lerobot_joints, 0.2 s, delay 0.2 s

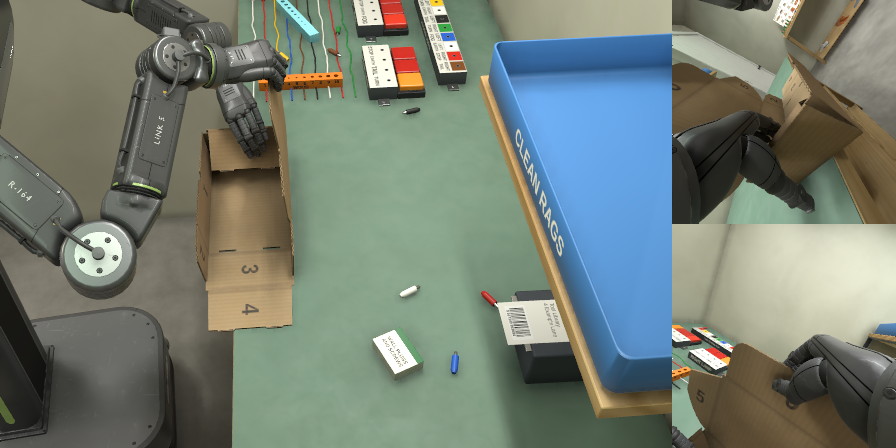R joints 48 40 -47 128 23 -68 67, 535 -66 1126, 40 40 -82, 89 5 46, 0, tips 14 34 103, 17 44 105, 3 41 102, -10 38 101, -23 42 92. L joints 42 40 -63 103 73 -39 -48, 492 32 910, 34 -21 -92, -3 97 -24, 81, tips 13 10 103, 18 -86 105, 3 -90 105, -11 -90 102, -23 -87 86. Torso joints 788. Base. Camera 454 -1079 1835, 13 68 -72, 98 -18 0
{"right_j1.pos": 47.7, "right_j2.pos": 40.0, "right_j3.pos": -46.7, "right_j4.pos": 127.6, "right_j5.pos": 23.0, "right_j6.pos": -68.4, "right_j7.pos": 66.5, "right_grip.pos": 0, "right_thumb_x.pos": 13.6, "right_thumb_y.pos": 33.9, "right_thumb_z.pos": 103.0, "right_index_x.pos": 17.3, "right_index_y.pos": 44.4, "right_index_z.pos": 104.7, "right_middle_x.pos": 3.4, "right_middle_y.pos": 41.2, "right_middle_z.pos": 102.3, "right_ring_x.pos": -10.2, "right_ring_y.pos": 38.2, "right_ring_z.pos": 101.1, "right_little_x.pos": -22.8, "right_little_y.pos": 41.7, "right_little_z.pos": 91.8, "left_j1.pos": 42.1, "left_j2.pos": 39.7, "left_j3.pos": -63.1, "left_j4.pos": 102.5, "left_j5.pos": 73.4, "left_j6.pos": -39.0, "left_j7.pos": -47.6, "left_grip.pos": 100, "left_thumb_x.pos": 12.9, "left_thumb_y.pos": 10.5, "left_thumb_z.pos": 103.1, "left_index_x.pos": 18.2, "left_index_y.pos": -85.8, "left_index_z.pos": 104.7, "left_middle_x.pos": 3.4, "left_middle_y.pos": -89.5, "left_middle_z.pos": 105.2, "left_ring_x.pos": -10.5, "left_ring_y.pos": -90.4, "left_ring_z.pos": 102.0, "left_little_x.pos": -23.2, "left_little_y.pos": -86.9, "left_little_z.pos": 86.3, "t1.pos": 787.6, "forward.pos": 0.0, "left.pos": 0.0, "turn_left.pos": 0.0}

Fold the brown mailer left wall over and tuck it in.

{"right_j1.pos": 47.5, "right_j2.pos": 39.7, "right_j3.pos": -47.0, "right_j4.pos": 127.2, "right_j5.pos": 22.5, "right_j6.pos": -68.5, "right_j7.pos": 66.5, "right_grip.pos": 0, "right_thumb_x.pos": 11.8, "right_thumb_y.pos": 60.6, "right_thumb_z.pos": 88.7, "right_index_x.pos": 15.8, "right_index_y.pos": 25.3, "right_index_z.pos": 94.3, "right_middle_x.pos": 5.2, "right_middle_y.pos": 25.3, "right_middle_z.pos": 90.3, "right_ring_x.pos": -8.8, "right_ring_y.pos": 32.5, "right_ring_z.pos": 97.6, "right_little_x.pos": -22.7, "right_little_y.pos": 42.2, "right_little_z.pos": 91.8, "left_j1.pos": 45.3, "left_j2.pos": 38.2, "left_j3.pos": -64.0, "left_j4.pos": 97.1, "left_j5.pos": 83.9, "left_j6.pos": -41.5, "left_j7.pos": -60.0, "left_grip.pos": 100, "left_thumb_x.pos": 12.9, "left_thumb_y.pos": 10.3, "left_thumb_z.pos": 103.2, "left_index_x.pos": 16.2, "left_index_y.pos": -77.9, "left_index_z.pos": 106.7, "left_middle_x.pos": 3.4, "left_middle_y.pos": -89.4, "left_middle_z.pos": 105.2, "left_ring_x.pos": -10.6, "left_ring_y.pos": -90.2, "left_ring_z.pos": 102.0, "left_little_x.pos": -23.4, "left_little_y.pos": -88.3, "left_little_z.pos": 86.1, "t1.pos": 787.2, "forward.pos": 0.1, "left.pos": 0.0, "turn_left.pos": 0.0}
